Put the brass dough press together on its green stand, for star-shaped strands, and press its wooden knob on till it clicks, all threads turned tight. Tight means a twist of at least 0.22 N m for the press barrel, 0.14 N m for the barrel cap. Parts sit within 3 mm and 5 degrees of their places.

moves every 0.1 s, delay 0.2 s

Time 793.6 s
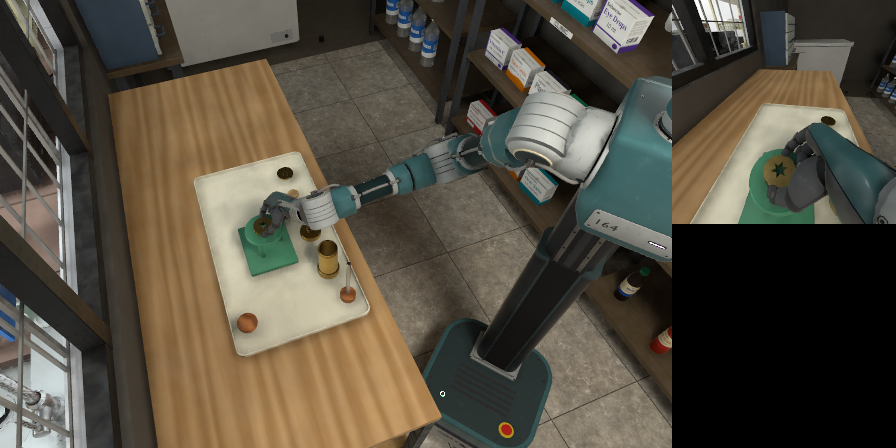C553 R453747429441580487477499597030t515515625i515574625m506545562r490542556l478542551e566701438

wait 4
Rt500508499i501492499
Rt500502500i500498500
Rt500499500i500501500
Rt500499500i500501500
Rt500498500i500502500
Rt500497500i500502500
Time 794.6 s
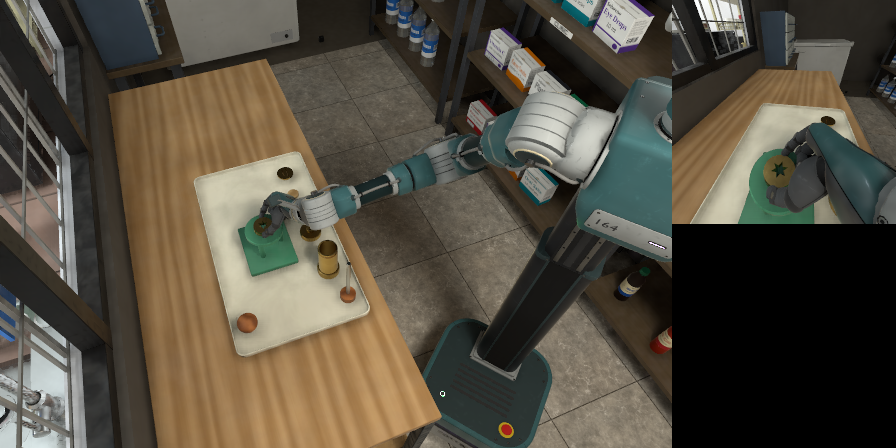C553 R453747429441580487477499597032t515514625i515576626m506545562r490542556l478542551e566701438

Rt500495500i500506500m500499503r500499502l500499501
Rt500498500m500499506r500498506l501497503
Rm500500507r500499505l500499504
Rt500501500m500500506l501499503
R501499500m500500506r500500502l500501504
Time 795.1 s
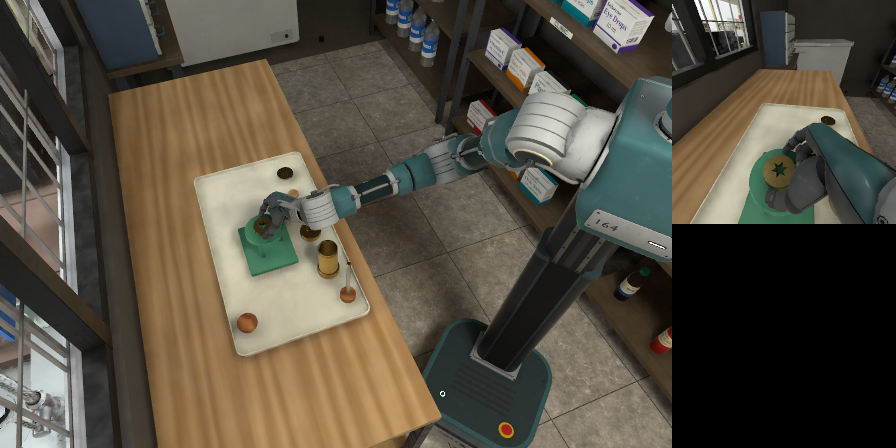C553 R453747429441580487477499597038t515510625i515582626m506544567r490541559l478540553e566701438

R502496500r500500502l501499504
R504491500l501499504
R507483500r500500502
R508478501r500500502
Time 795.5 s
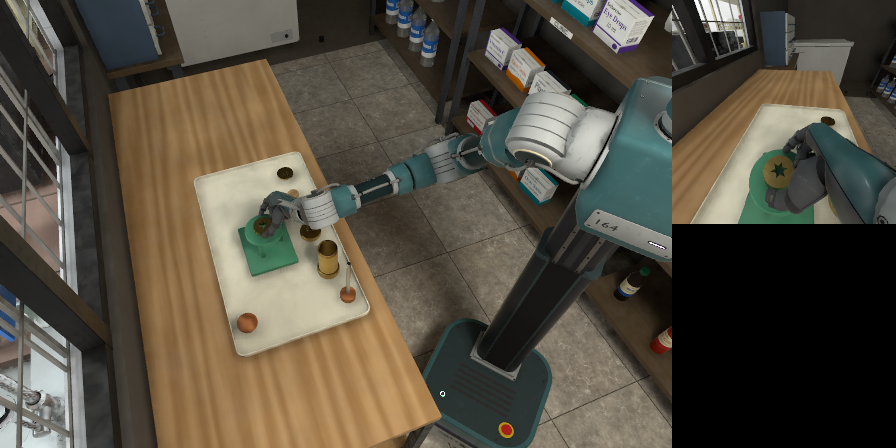C553 R453746429441580487477499597038t515510625i515582626m506544573r490541563l478539558e566701438

R507479501r500500502
R505485501r500500502
R503493500
Rm500500501
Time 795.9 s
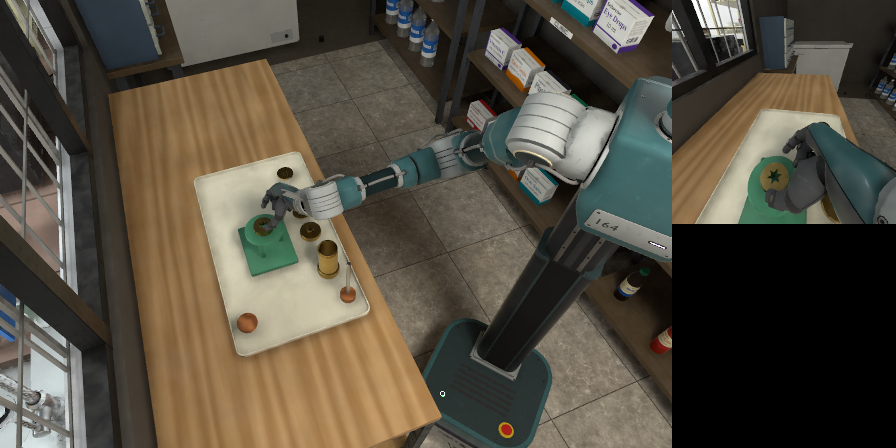C553 R456739429441580487477499597038t515510625i515582626m506544574r490541565l479539559e568700440

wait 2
Ri500501500
Rt500497500i501505500m500500506
Rt499489501i504512501m499505525
Rt500482500i505519500m499531545
Rt500482498i506517498m500555541
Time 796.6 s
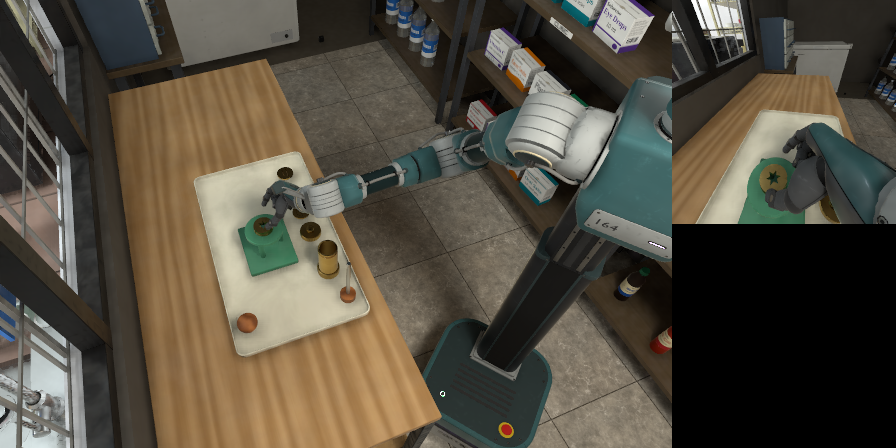C553 R456738429441580487477499597039t515510625i516584626m506544576r490541566l479539559e569699441

Ri505510498m501551523
Rt500494498m502534505
Rm501514500
hold
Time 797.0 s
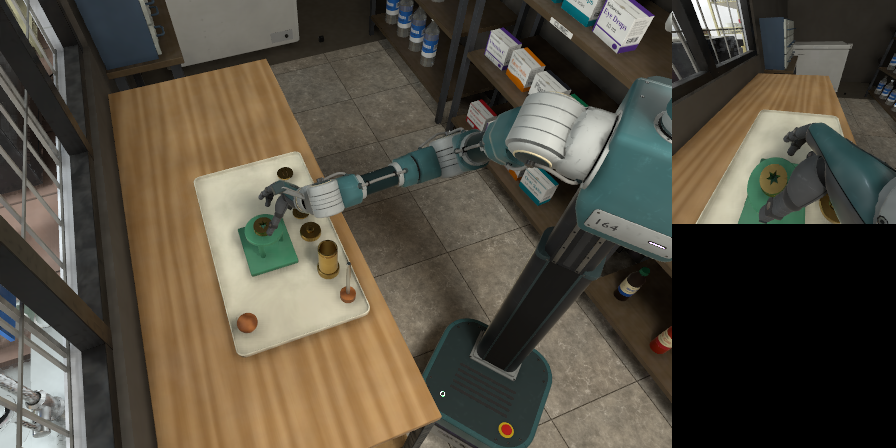C553 R456738429441580487477499597087t515492624i521603625m505584624r490541566l479539559e569699441

Rm500502500
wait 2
R501493499t500510502i500493501m500496500e497496504
R501485499t500515502i500488501m500490500e496494506
R502470499t500516501i500486500m500488500e495492508
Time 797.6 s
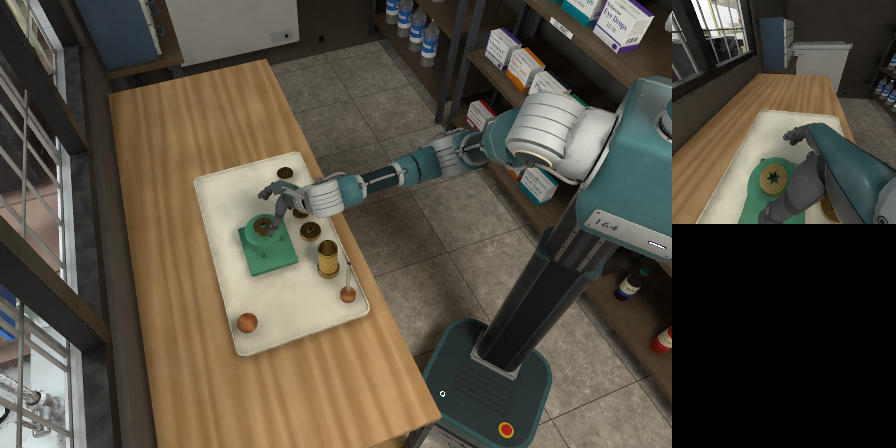C553 R456738429441580487477499597096t515488623i524606624m506606625r490541566l479539559e569699441

R503457499t500512500i500489500m500488500e494490509
R505445498t500504500i500495500m500488500e491488511
R507439496t500503500i500495500m500495500e489486511
R510437495501498499500t500502500i500497500m500496500e488486511
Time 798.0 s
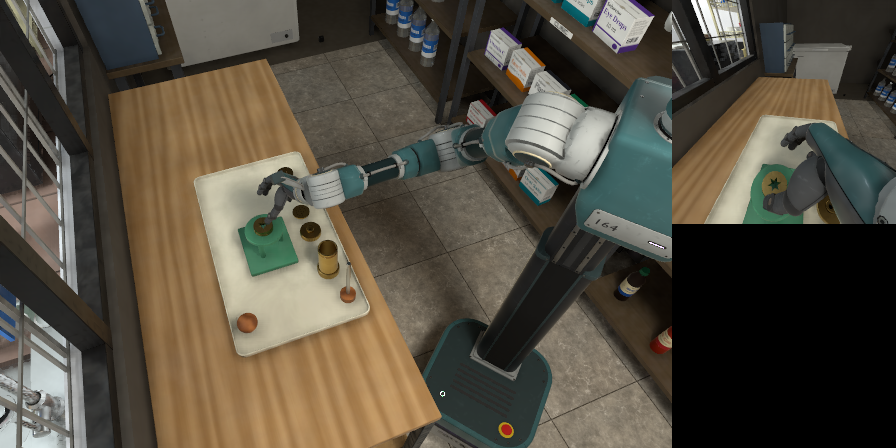C553 R457727429441580487477499597072t515505624i524590625m506594625r490541566l479539559e567696444

R514436493501495498500t500507500i500499500m500501500e488484511
R520440490502487494500t500501500i500499500m500498500e494480517
R527446487503478491500t500503500i500498500m500498500e500476520
R535462483506471488500t500498500i500499500m500498500
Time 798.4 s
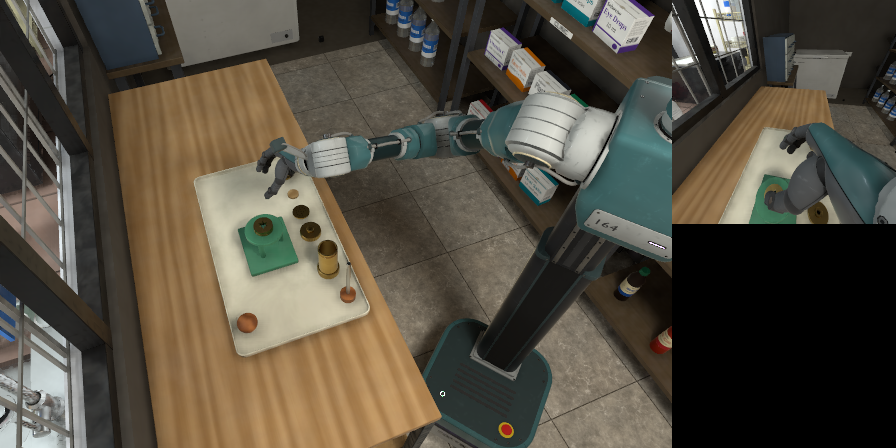C553 R460702427443581486474499597063t515509625i523586625m506587625r490541566l479539559e564691448

R540481480508468488500
R539505480509467488500i500501500
R534522481510466489500e532502505
R528534484511466490500e532512497
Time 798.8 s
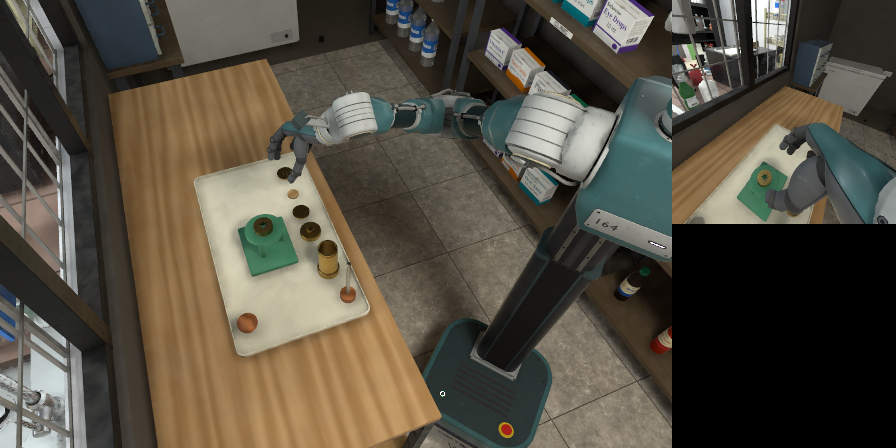C553 R474687421462589475442498582061t515509625i523585625m506585625r490541566l479539559e567683456

R523539486512466492500e529512494
R518544488513467493500e527509495
R516548489513467494500e523506496
R513553490514467496500e522508494
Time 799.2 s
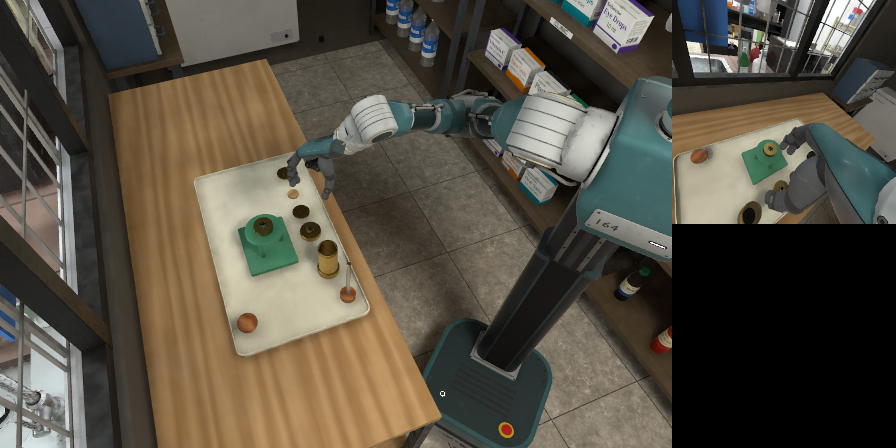C553 R485696415484596476414499552062t515509625i523585625m506585625r490541566l479539559e580685456

R511557491513469498500e519508493
R508558493511475500500e515506494
R506555495508481501500
R504542497505490501500
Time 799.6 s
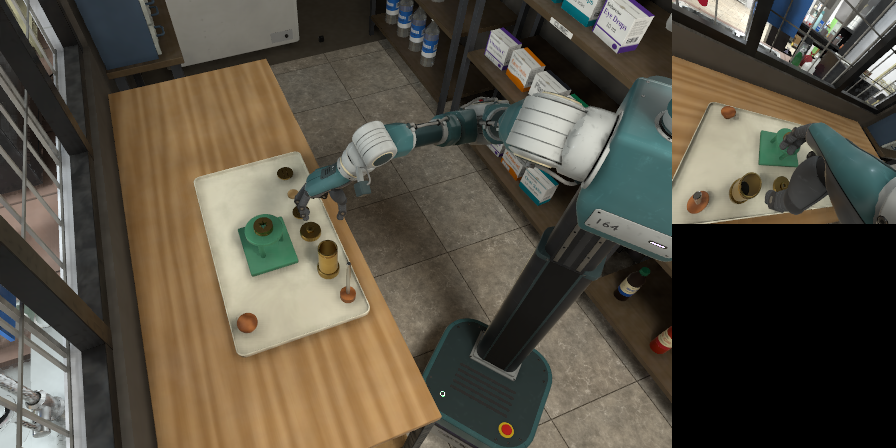C553 R492720411500600493400500503062t515509625i523585625m506585625r490541566l479539559e588688454

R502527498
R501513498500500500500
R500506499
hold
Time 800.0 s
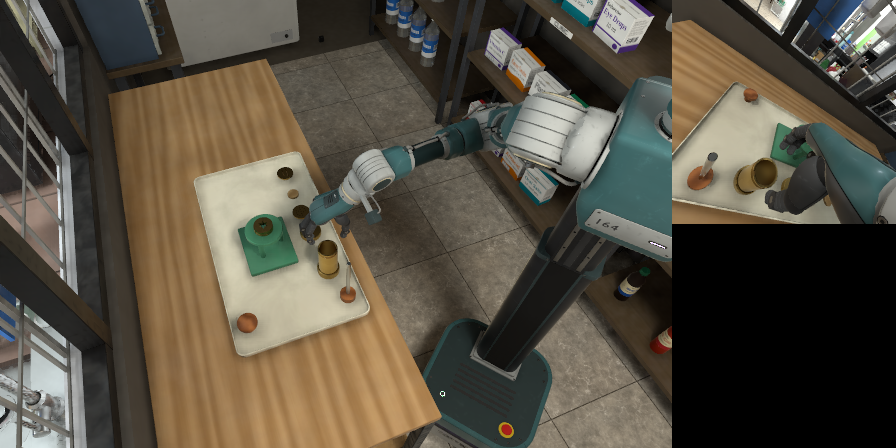C553 R494736411500600501401500486062t515509625i523585625m506585625r490541566l479539559e592690452

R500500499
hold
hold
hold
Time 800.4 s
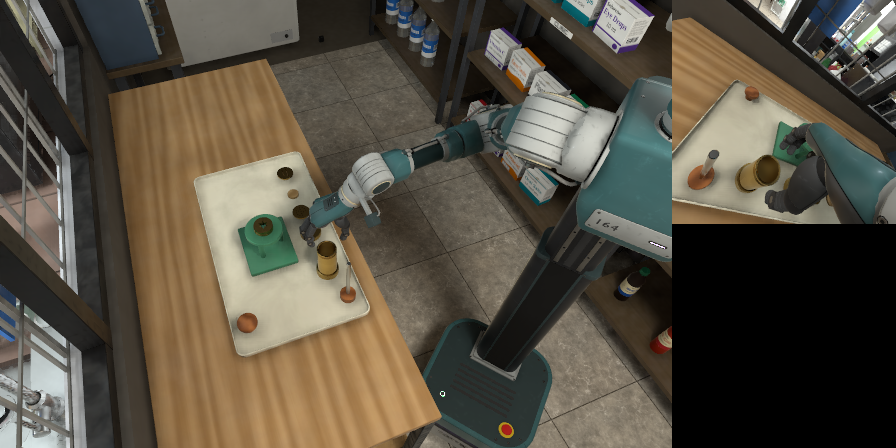C553 R494739411500600500401500486062t515509625i523585625m506585625r490541566l479539559e592690452

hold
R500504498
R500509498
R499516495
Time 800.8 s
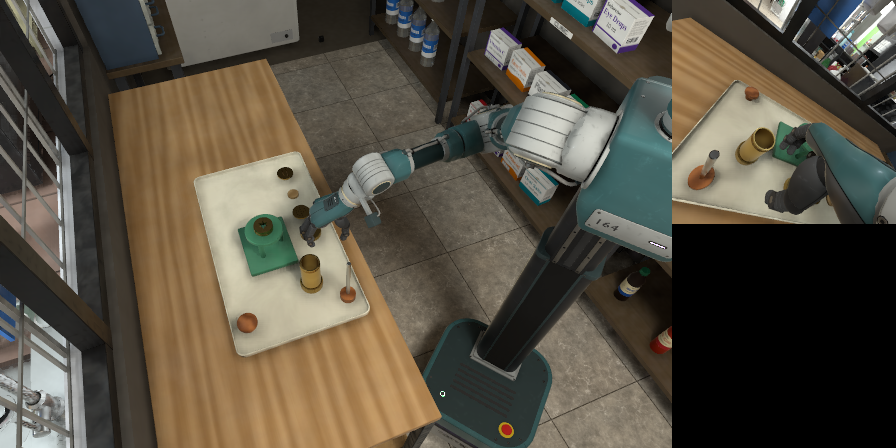C553 R494739411500600500401500486062t515509625i523585625m506585625r490541566l479539559e592690452

R499521493
R499524494
R500522497
R500515499500499501500
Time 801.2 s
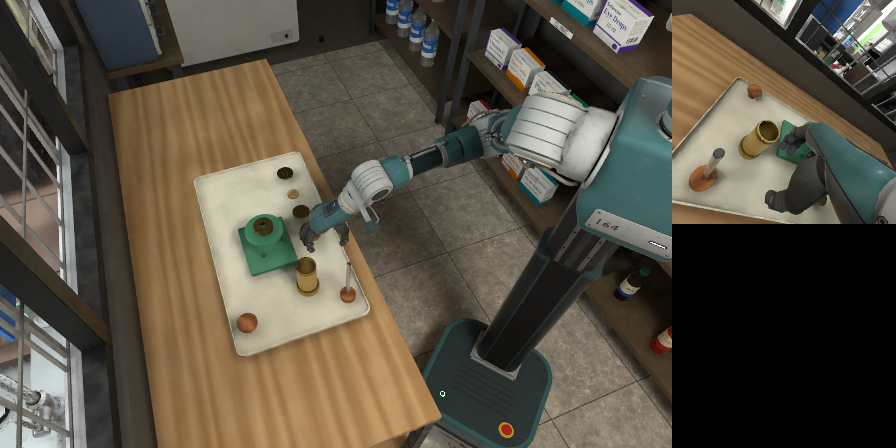C553 R494745409500600500401500486062t515509625i523585625m506585625r490541566l479539559e592693449

R501508500
R501503499500500500500
hold
hold
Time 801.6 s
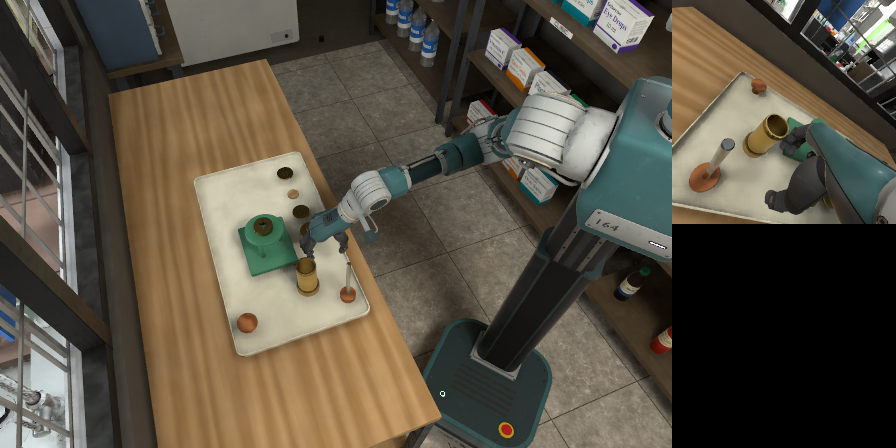C553 R493751409500600500401500485062t515509625i523585625m506585625r490541566l479539559e593695447

Rt500502500i500497500m500497500
Rt500508500i500492500m500492500
Rt500511500i500488500m500488500
Rt500511500i500488500m500488500
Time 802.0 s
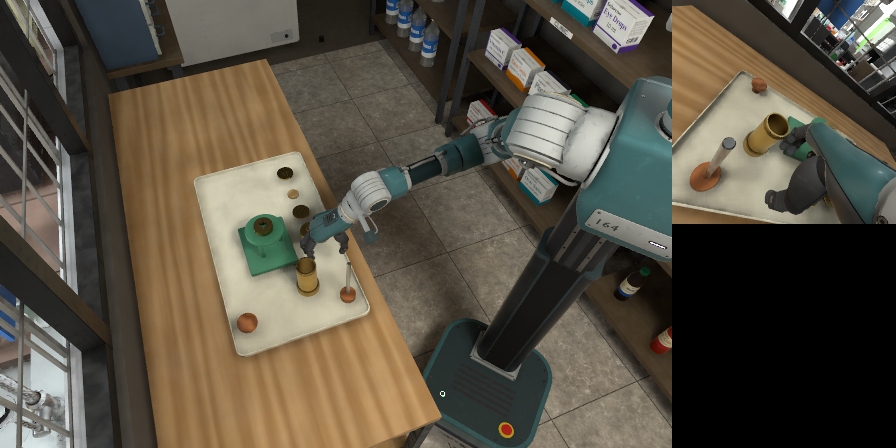C553 R493752409500600500401500485059t515510625i523584625m506584625r490541566l479539559e593695447

Rt500509500i500495500m500495500
Rt500503500i500496500m500496500
Rt500503500
Rt500505499i500496500m500496499
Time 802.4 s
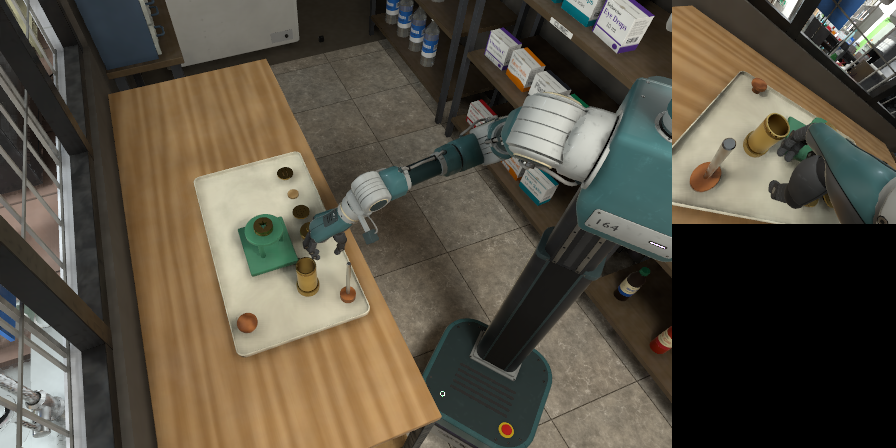C553 R493752409500600500401500485036t515521625i523572625m506572625r490541566l479539559e592695447

Rt500502500i500499500m500499500
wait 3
Rt500494500i500505500m500505500
Rt500489500i500511500m500511500
Rt500485500i500515500m500515500
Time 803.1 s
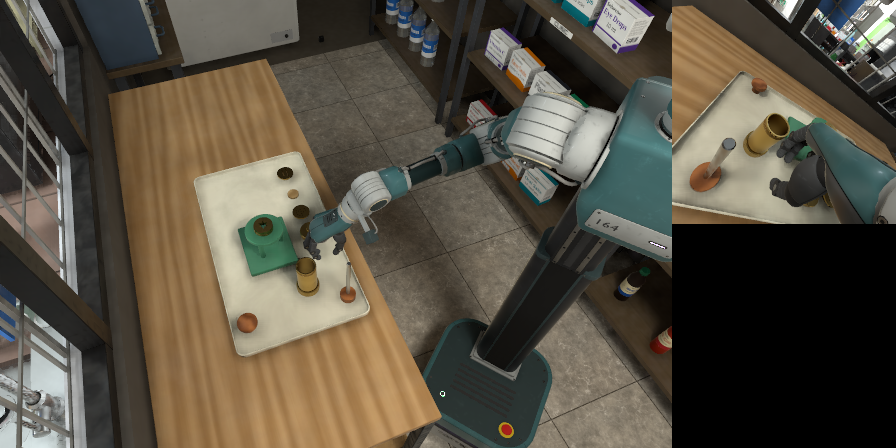C553 R493752409500600500401500485030t515524625i523569625m506569625r490541566l479539559e592695447

hold
hold
hold
hold
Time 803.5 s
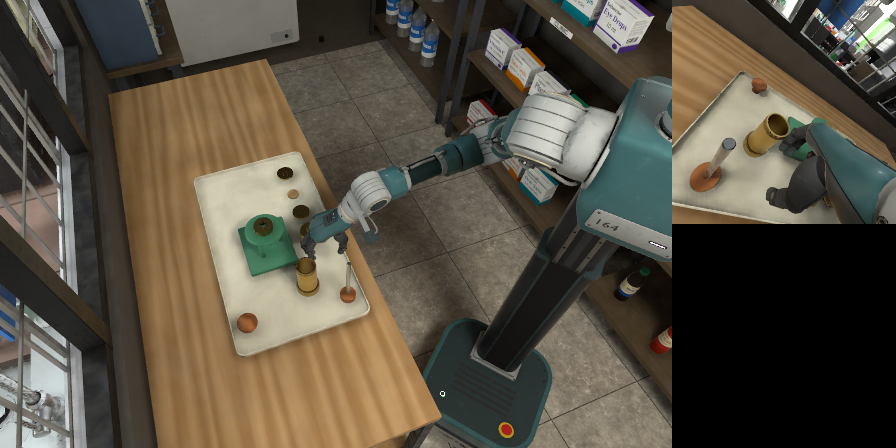C553 R493752409500600500401500485058t515511625i523583626m506584626r490541566l479539559e592695447

hold
R500497499i501501500
R500492499
R500483499i501501500
R501474499i500501500
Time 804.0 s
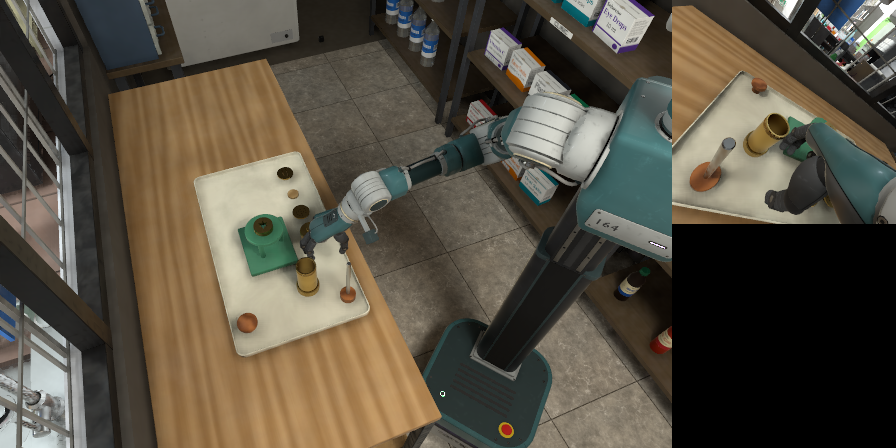C553 R493752409500600500401500485061t515509625i523585625m506585625r490541566l479539559e593695447

R501472499
R501479499
R501488499
R500494499
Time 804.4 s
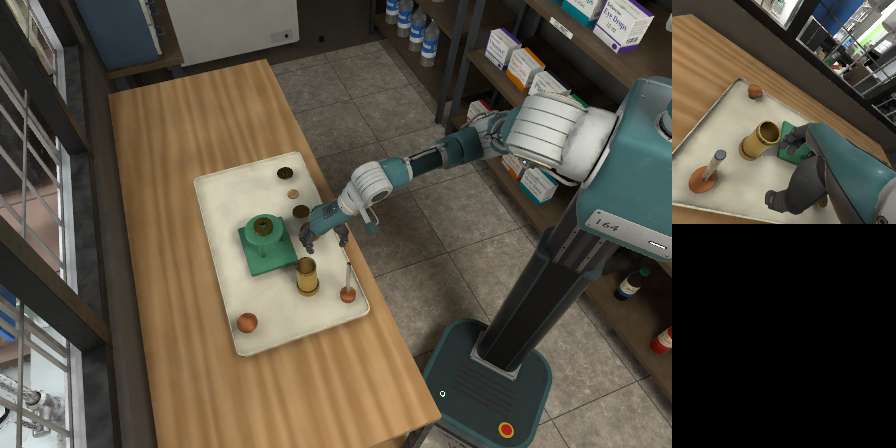C553 R493744409500600500401500485062t515508625i524586625m506585625r490541566l479539559e592692450

R500497499
hold
hold
hold
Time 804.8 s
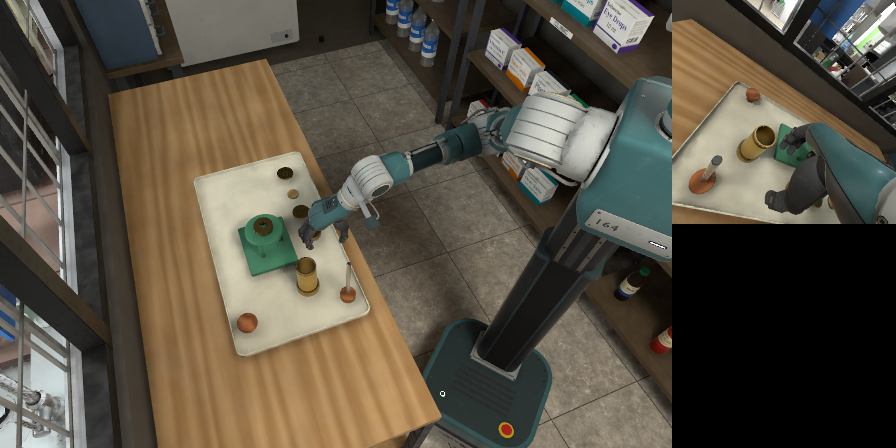C553 R493739409500600500401500485062t515508625i524586625m506585625r490541566l479539559e591691451

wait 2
R500496498500499500500
R497493495500497500500
R489492488500490500500
R482494481500482500500
R477498476500477500500
